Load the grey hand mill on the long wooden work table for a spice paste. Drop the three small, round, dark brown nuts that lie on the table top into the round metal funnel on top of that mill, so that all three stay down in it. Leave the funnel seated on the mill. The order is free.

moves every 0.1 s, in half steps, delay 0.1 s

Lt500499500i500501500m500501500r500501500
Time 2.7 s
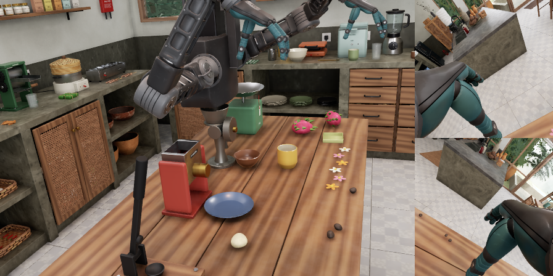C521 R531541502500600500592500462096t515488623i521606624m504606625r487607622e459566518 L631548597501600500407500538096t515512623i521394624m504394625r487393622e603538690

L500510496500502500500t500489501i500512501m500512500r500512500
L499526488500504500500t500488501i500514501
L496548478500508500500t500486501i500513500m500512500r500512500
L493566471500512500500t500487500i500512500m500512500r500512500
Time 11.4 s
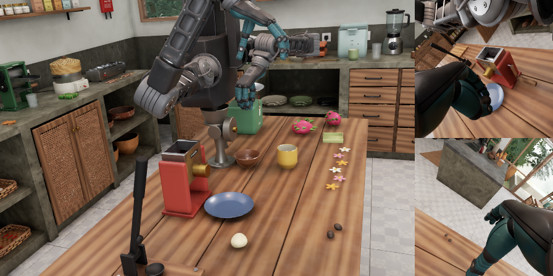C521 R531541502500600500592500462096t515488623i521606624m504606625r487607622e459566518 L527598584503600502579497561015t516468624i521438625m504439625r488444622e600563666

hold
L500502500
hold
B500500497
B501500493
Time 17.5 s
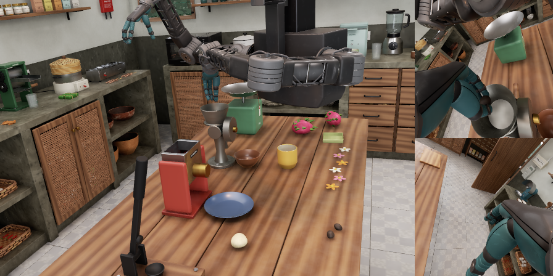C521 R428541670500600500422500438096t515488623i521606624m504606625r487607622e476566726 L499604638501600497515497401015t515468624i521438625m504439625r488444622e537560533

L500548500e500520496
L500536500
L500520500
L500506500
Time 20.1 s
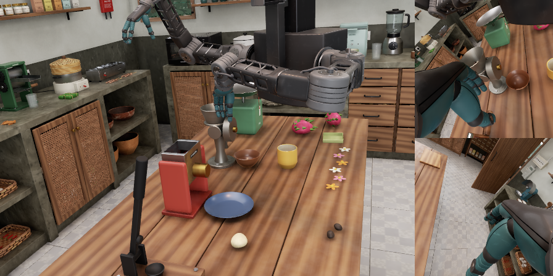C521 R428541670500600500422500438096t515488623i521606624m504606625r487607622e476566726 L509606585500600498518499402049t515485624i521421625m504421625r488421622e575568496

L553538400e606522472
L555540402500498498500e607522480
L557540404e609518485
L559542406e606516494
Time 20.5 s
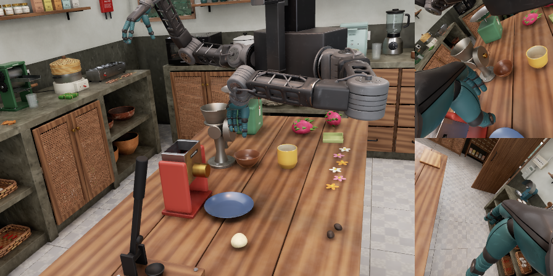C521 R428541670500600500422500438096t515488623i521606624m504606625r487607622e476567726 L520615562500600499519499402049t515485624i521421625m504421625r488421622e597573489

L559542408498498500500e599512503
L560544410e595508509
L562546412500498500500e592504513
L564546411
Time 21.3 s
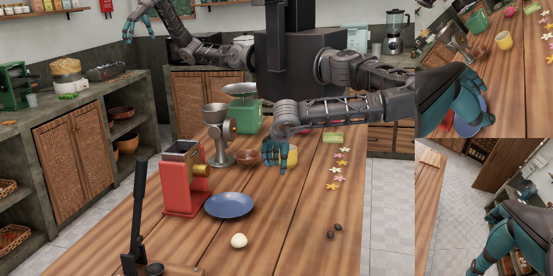C521 R428541670500600500422500438096t515488623i521606624m504606625r487607622e476566726 L545634524500600500521500402049t515485624i521421625m504421625r488421622e635576493

L569556419500498500500
L567558423
L567562425
L565566427
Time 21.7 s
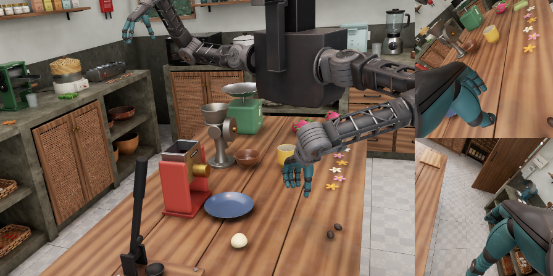C521 R428541670500600500422500438096t515488623i521606624m504606625r487607622e476566726 L559645508500600500523500403049t515485624i521421625m504421625r488421622e646575497

L564568432498498500500
L551564447
L537558464
L518544480
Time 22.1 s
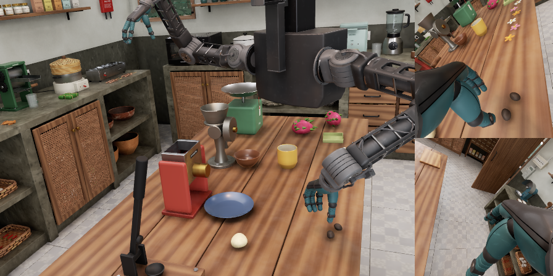C521 R428541670500600500422500438096t515488623i521606624m504606625r487607622e476566726 L570657495499600500523500403049t515485624i521421625m504421625r488421622e650576499

L509530491
L504514498
hold
hold
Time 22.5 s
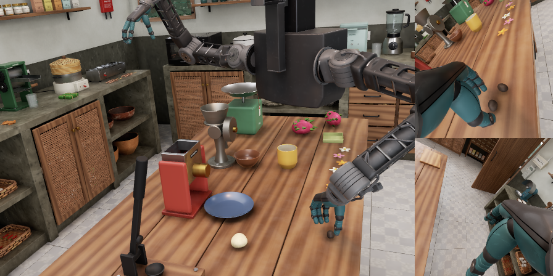C521 R428541670500600500422500438096t515488623i521606624m504606625r487607622e476566726 L574666491499600500523500403049t515485624i521421625m504421625r488421622e649577499

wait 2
L502506500t500494500i500505500m500504500r500505500
L502514500
L502520502t500494500i500505500m500504500r500506500
L502522502500498498500i500504500m500504500
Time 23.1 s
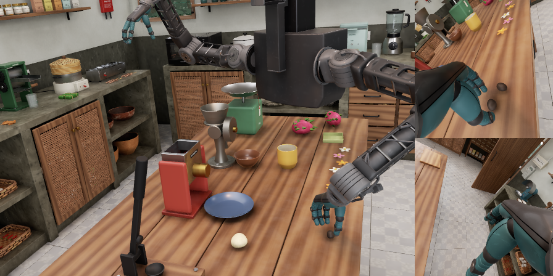C521 R428541670500600500422500438096t515488623i521606624m504606625r487607622e476566726 L574667491499600500523500403042t515481624i521425625m504424625r488425622e648577499

L502520500t500497499m500501500
L502518500t500499500m500502500
L500514500t500497499i500502499
L500510500t500501500i501500500m500499500
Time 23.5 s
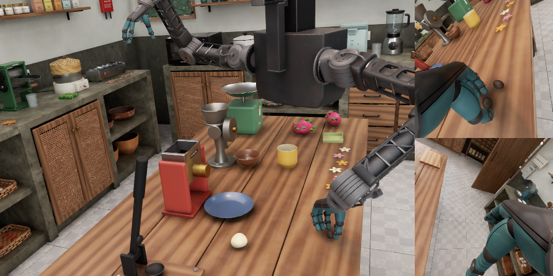C521 R428541670500600500422500438096t515488623i521606624m504606625r487607622e476566726 L575671491500600500524500403034t515477624i521429625m504427625r488428622e647579498

Li500499500m500501500
hold
L500500500
hold
hold
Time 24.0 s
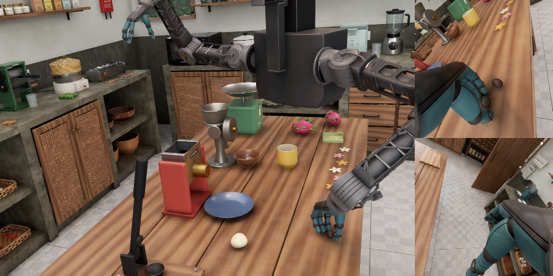C521 R428541670500600500422500438096t515488623i521606624m504606625r487607622e476566726 L575672491500600500524500403034t515478624i521428625m504428625r488428622e647579498

L500504500
L500510500
L500512500
L500500500
Lt500498500i500501500
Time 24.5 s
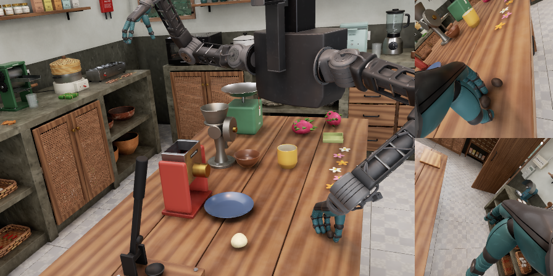C521 R428541670500600500422500438096t515488623i521606624m504606625r487607622e476566726 L574673491500600500524500403034t515478624i521428625m504428625r488428622e646579498

Lt500495500i500503500m500501500
hold
Lt500496500m500502500
Li500502500m500501500
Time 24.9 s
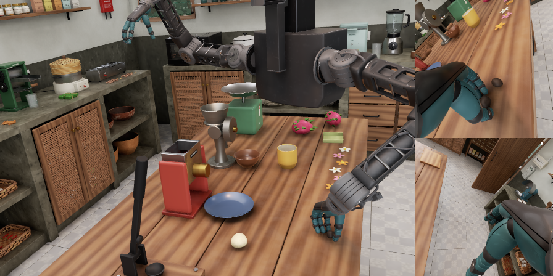C521 R428541670500600500422500438096t515488623i521606624m504606625r487607622e476566726 L574673491500600500524500403029t515474624i521430625m504429625r488428622e646579498

Lt500497500i500505500m500505500r500507500
Li500511500m500511500r500513500
L500500502i500507500
Lt500502500i500499500m500505500
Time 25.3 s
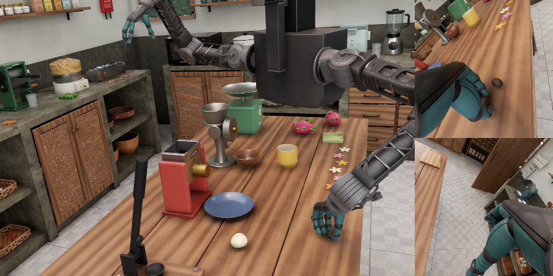C521 R428541670500600500422500438096t515488623i521606624m504606625r487607622e476566726 L574673491500600500524500403021t515471624i521434626m504435625r488435622e647579498

Lt500498500i500502499m500499500r500503499
Lt500493499i500504499
Lt500495499i500504499
L498490500t500495499m500501500r500502500
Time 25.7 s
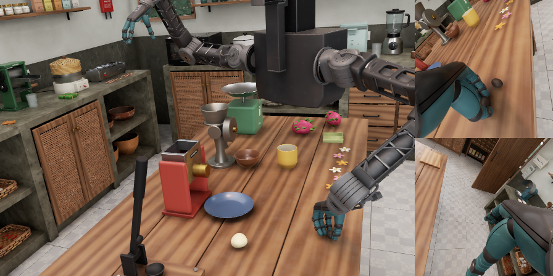C521 R428541670500600500422500438096t515488623i521606624m504606625r487607622e476566726 L574673492500600500524499403019t515471624i521437625m504438625r488442621e647579498

L498478502
L496464502500502500500
L491458509t501496499
L472444525502502500500
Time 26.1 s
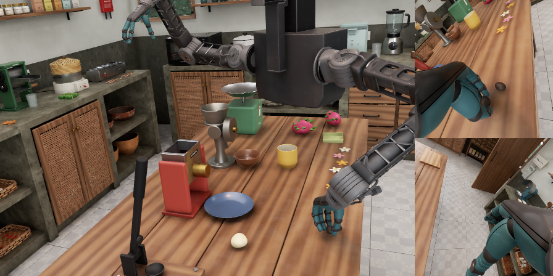C521 R428541670500600500422500438096t515488623i521606624m504606625r487607622e476566726 L574667492500600499523499403018t515471624i521437625m504438625r488444621e648578498

L452432543
L441428558502502500500
L436430564502504500500
L436434570
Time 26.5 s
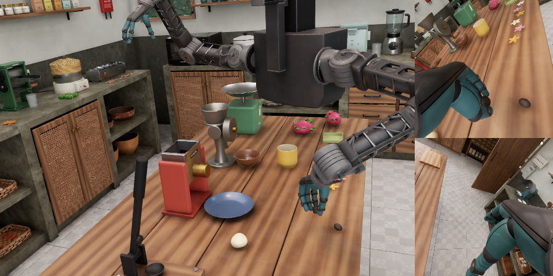C521 R428541670500600500422500438096t515488623i521606624m504606625r487607622e476566726 L565654501501600500522500403018t515471624i521437625m504438625r488444621e648577498

L437434572502502502500
L439438574502502502500
L439440576502504500500
L439444580e450502479
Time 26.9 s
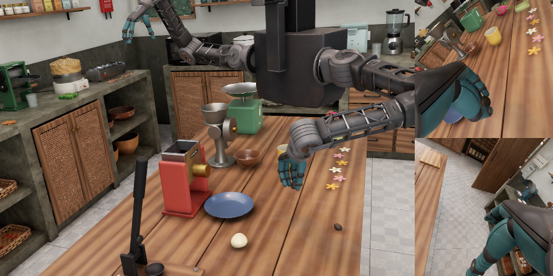C521 R428541670500600500422500438096t515488623i521606624m504606625r487607622e476566726 L552641516500600501520501402018t515471624i521437625m504438625r488444621e642577496

L440444582502502502500e444498479
L444446582502502502500
L444448584
L444450588502504500500
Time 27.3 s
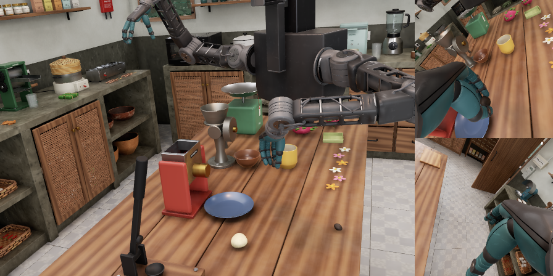C521 R428541670500600500422500438096t515488623i521606624m504606625r487607622e476566726 L540629533500600502518501402018t515471624i521437625m504438625r488444621e631578492

L444452590
L446454590502504502500e409492491
L449454591
L449456593502502502500
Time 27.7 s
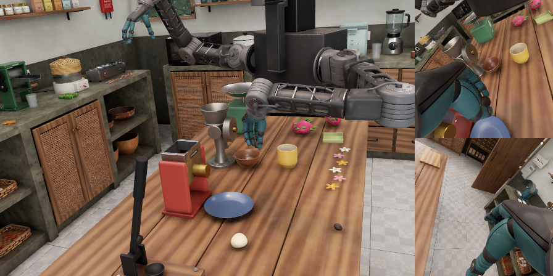C521 R428541670500600500422500438096t515488623i521606624m504606625r487607622e476566726 L531621550500600502516502401018t515471624i521437625m504438625r488444621e613578489

L449460595502502500500
L451462597502502500500
L453462597502504502500e396480522
L455464599e396476530
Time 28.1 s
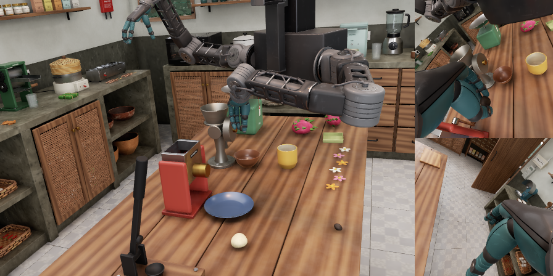C521 R428541670500600500422500438096t515488623i521606624m504606625r487607622e476566726 L520611572501600503514503401018t515471624i521437625m504438625r488444621e592576490

L457468601t501495499i500503500m500501499e397476538
L458470603502502500500t501494499i500504500e400478544
L460472604502504502500m500502499e404476551
L462474604e409476557
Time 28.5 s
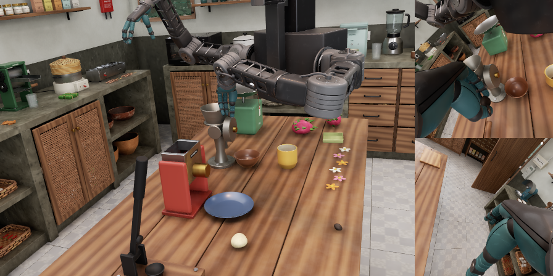C521 R428541670500600500422500438096t515488623i521606624m504606625r487607622e476566726 L511605593501600503512503401018t515471624i521437626m504438625r488444621e571571498

L464476606502502502500e414474565
L464480608502502500500i499505499
L466484610502502500500
L470488609502502502500m500501500
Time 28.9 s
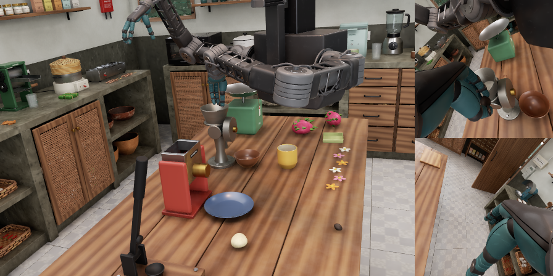C521 R428541670500600500422500438096t515488623i521606624m504606625r487607622e477566727 L504600615501600504510504401018t515471624i521437626m504439625r488444621e553566511

L474496607502504502500e439480578
L480510588e454478567
L486524566e470488547
L493546533e486512521
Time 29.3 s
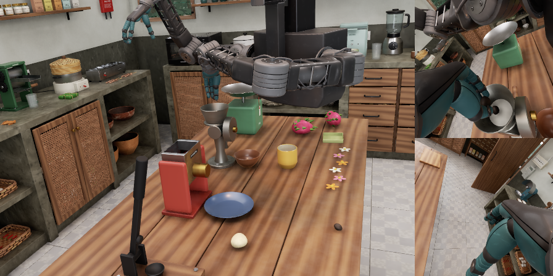C521 R428541670500600500422500438096t515488623i521606624m504606625r487607622e476566726 L500600635501600504508504400018t515471624i521437626m504439625r488444621e540562528

L499560512e496524502
L500558500t501495499i500504499
L500542498
L500522498
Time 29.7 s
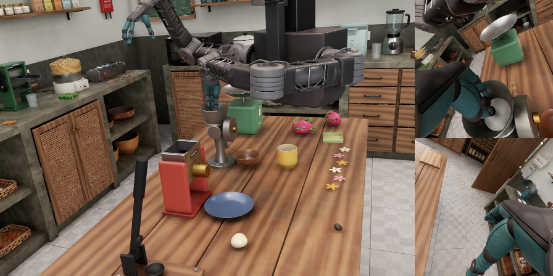C521 R428541670500600500422500438096t515488623i521606624m504606625r487607622e476566726 L499611638500600505508505400018t516471624i521437626m504439625r488444621e538565531

hold
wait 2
L500504500t500497499i500502499m501500500
Lt500499500i500501500m500501500
L500490500t500502500i500498500m500498500r500498500
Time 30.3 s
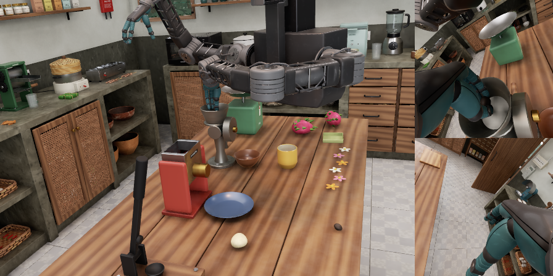C521 R428541670500600500422500438096t515488623i521606624m504606625r487607622e476567726 L499613638500600505508505400018t516471624i521437626m504439625r488444621e538567530

L500470500t500504500i500496500m499495500r500495500
L500454500t500510500i500487499m500488500r500489500
L499448494t500513500i500484499m500485500r500484500e504460500
L502448478t500510500i500489499m500488500e515444487
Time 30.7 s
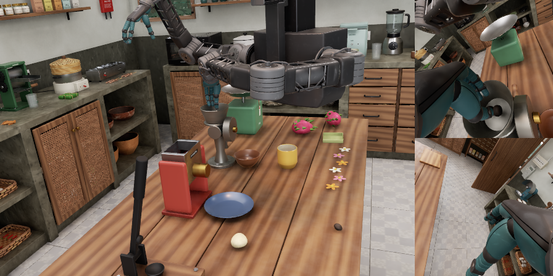C521 R428541670500600500422500438096t515488623i521606624m504606625r487607622e476567726 L499609638500600505508505400029t515476625i521432626m503433625r488438621e538565530

L506458455t500505500m500494500r500488500
L513474426
L521490402500502500500i500501500
L525504389498502500500e565516419
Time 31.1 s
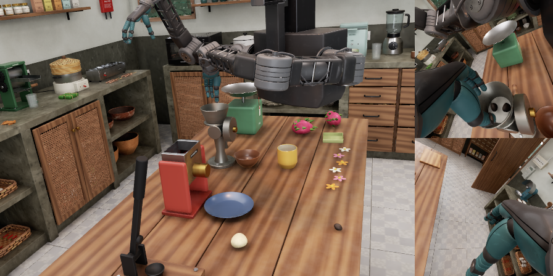C521 R428541670500600500422500438096t515488623i521606624m504606625r487607622e476566726 L500600630500600505508505400049t515485625i521421625m504422625r487422621e543558524

L531514388e571530421
L534522392e575538426
L538528392e580536434
L540532394498500498500e587528439
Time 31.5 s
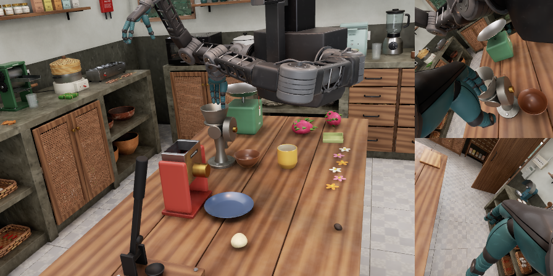C521 R428541670500600500422500438096t515488623i521606624m504606625r487607622e476567726 L506602607499600505508505400049t515486625i521422625m504422625r487421621e557564508

L542532395e591526445
L545536399e594528453
L547536401498502500500e598522458
L551540403
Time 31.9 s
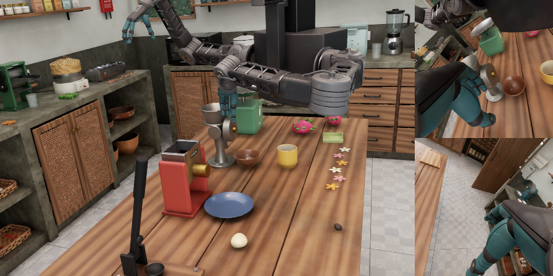C521 R428541670500600500422500438096t515488623i521606624m504606625r487607622e476566726 L514608585499600504508504400049t515486625i521422625m504422625r487421621e576570496

L551540405
L553542406498500498500
L553544406e601514488
L557546408e602506494
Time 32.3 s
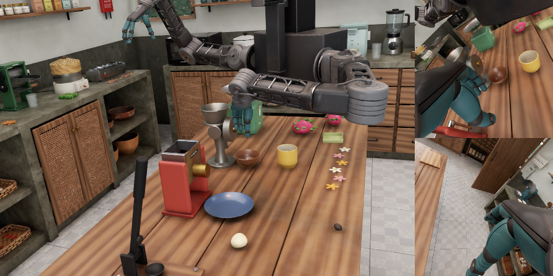C521 R428541670500600500422500438096t515488623i521606624m504606625r487607622e476566726 L524617565499600504507504400049t515486625i521422625m504422625r487421621e597576489

L560546410498502498500
L562548414
L562548416
L564550417498500500500
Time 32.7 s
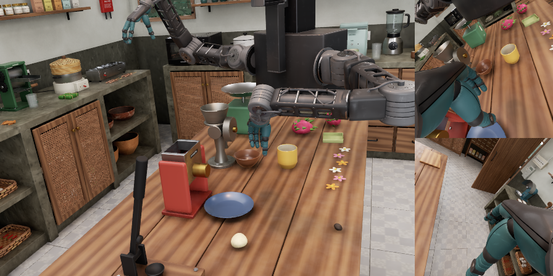C521 R428541670500600500422500438096t515488623i521606624m504606625r487607622e476566726 L536626547500600503506503400049t515486625i521422625m504422625r487421621e618577489

L567550419
L567550421
L569552423498500498500e562488522
L571554425
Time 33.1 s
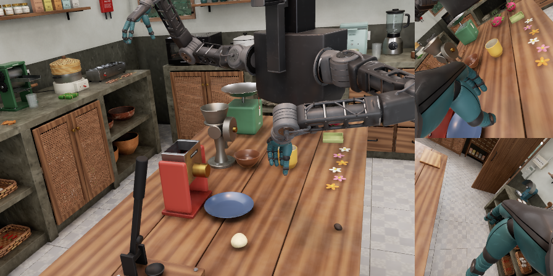C521 R428541670500600500422500438096t515488623i521606624m504606625r487607622e476566726 L549636530499600502506503400049t515486625i521422625m504422625r487421621e635578493

L571554427
L574558431498502500500
L574558433
L576560436
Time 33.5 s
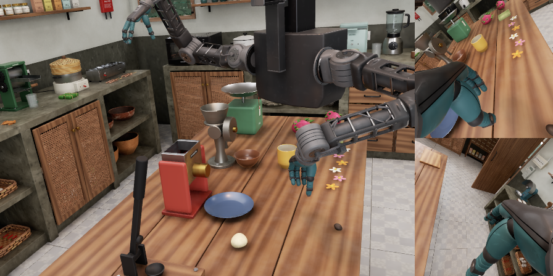C521 R428541670500600500422500438096t515488623i521606624m504606625r487607622e476567726 L564648514499600502506502400049t515486625i521422625m504422625r487421621e647576497

L575562441498500498500
L562558454
L547550467
L526534481
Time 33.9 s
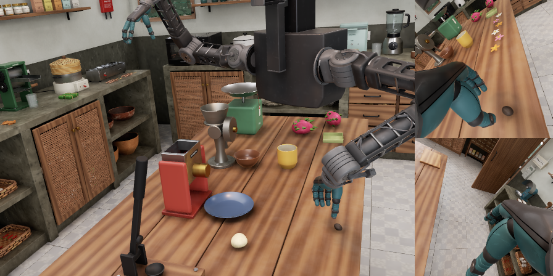C521 R428541670500600500422500438096t515488623i521606624m504606625r487607622e476566726 L578660502500600501506501400049t515486625i521422625m504422625r487421621e652575501

L513520491498500500500
L502508498
L500504500
hold
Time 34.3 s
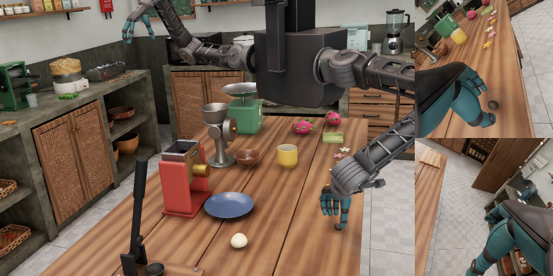C521 R428541670500600500422500438096t515488623i521606624m504606625r487607622e476566726 L582665499499600500506500400049t515486625i521422625m504422625r487421621e653575501

L500500500
Lt500494500i500505500m500505500r500505500
L502506500
L504512502i500505500m500505500r500505500
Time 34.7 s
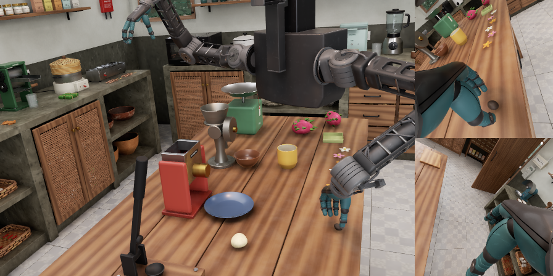C521 R428541670500600500422500438096t515488623i521606624m504606625r487607622e476566726 L582665499500600500506500400044t515483625i521424625m504424625r487423621e653575501

L506518501i500501500m500501500r500503500
L504520502t500494499i500502500m500502500r500502500
L502520500t500498500i500501500m500501500
L500518500500500498500t500495499i500503500m500502500
